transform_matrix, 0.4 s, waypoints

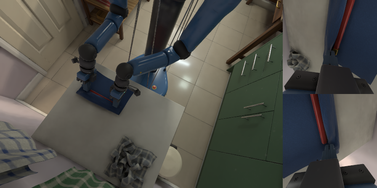R 497 -195 815, 52 0 -86, 86 0 52, 2. L 503 -3 821, 52 0 -85, -85 0 -52, 2. Base. Camera 605 140 1521, -30 -6 -95, -45 89 8
right matrix: 0.003 0.856 0.517 0.497 1.000 0.000 -0.005 -0.195 -0.004 0.517 -0.856 0.815; gripper: 0.002
left matrix: 0.002 -0.855 0.519 0.503 -1.000 -0.001 0.002 -0.003 -0.001 -0.519 -0.855 0.821; gripper: 0.002
base: 0.000 0.000 0.000

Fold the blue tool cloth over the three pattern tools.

right matrix: 0.003 0.751 0.661 0.492 1.000 0.000 -0.004 -0.196 -0.003 0.661 -0.751 0.815; gripper: 0.000
left matrix: 0.005 -0.749 0.663 0.498 -1.000 0.003 0.011 -0.003 -0.010 -0.663 -0.749 0.822; gripper: 0.000
